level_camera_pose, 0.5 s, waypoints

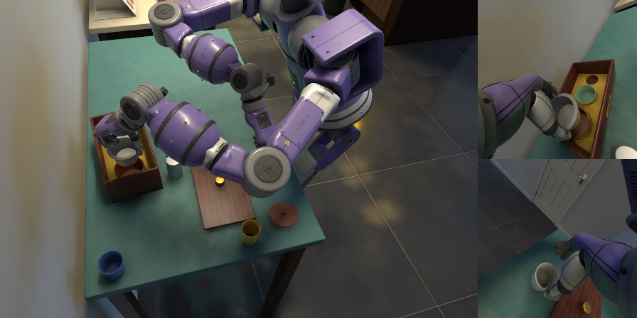R 109 727 623, -1 100 0, 52 0 -85, 75, tips 15 2 125, 24 92 126, 6 91 125, -10 41 66. L -273 663 571, 0 100 0, 95 0 -32, 76, tips 15 -2 125, 24 -93 125, 6 -93 125, -10 -43 55. Base. Camera 820, 3 77 63, 100 -4 0
R527682406499600500552500415075t500500500i500500500m500500500r500500500 L432666393500600500595500468076t500500500i500500500m500500500r500500500 B500500500

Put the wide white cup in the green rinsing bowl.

R527684406499600500552500415075m500501500 L431669393499600500595501468062t500484501i500508501m500508500
